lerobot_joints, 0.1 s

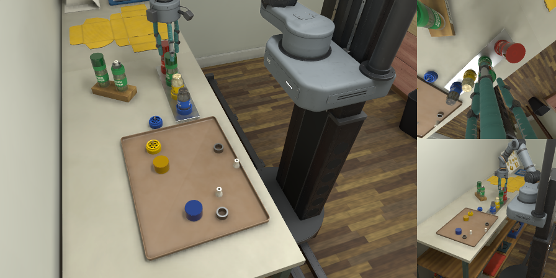R joints 83 -54 36 106 -12 44 -40, 402 -333 145, 0 0 -100, 1 -100 0, 55. Torso joints 814. Base. Camera 588 718 766, -21 -67 -71, -95 31 0
{"j1.pos": 82.6, "j2.pos": -54.0, "j3.pos": 35.8, "j4.pos": 106.5, "j5.pos": -11.8, "j6.pos": 43.7, "j7.pos": -40.0, "grip.pos": 43, "t1.pos": 813.9, "forward.pos": 0.0, "left.pos": 0.0, "turn_left.pos": 0.0}

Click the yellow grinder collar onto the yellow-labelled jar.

{"j1.pos": 79.7, "j2.pos": -55.1, "j3.pos": 32.0, "j4.pos": 107.3, "j5.pos": -12.9, "j6.pos": 47.4, "j7.pos": -36.9, "grip.pos": 43, "t1.pos": 813.9, "forward.pos": 0.0, "left.pos": -0.1, "turn_left.pos": 0.0}
